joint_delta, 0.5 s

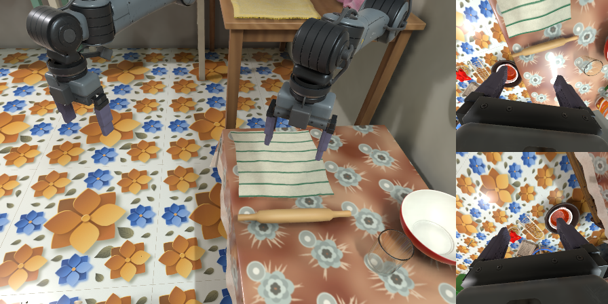R joints 18 2 6 78 4 -96 -10, 535 -309 245, 0 0 -100, 0 100 0, 94. L joints 5 -1 -16 99 1 -104 15, 447 136 276, 0 0 -100, 0 100 0, 94. Torso joints 373. Base. Camera 923 167 698, -67 -24 -70, -38 93 4

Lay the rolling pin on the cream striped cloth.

R502501499497500500501500 L501499501499500501499500 B524506471
